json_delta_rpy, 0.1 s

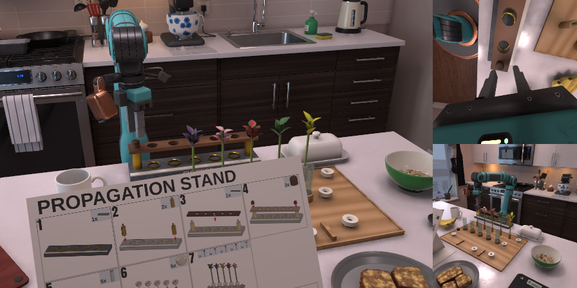R 423 26 141, 0 0 -100, 86 51 0, 35. Camera 1488 79 582, -90 14 -42, 15 99 -1

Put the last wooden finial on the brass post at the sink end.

{"arm": {"position": {"x": 24.6, "y": 7.9, "z": 2.3}, "rotation": {"roll": 0.0, "pitch": 0.0, "yaw": 0.5}, "grip": 0.33}}
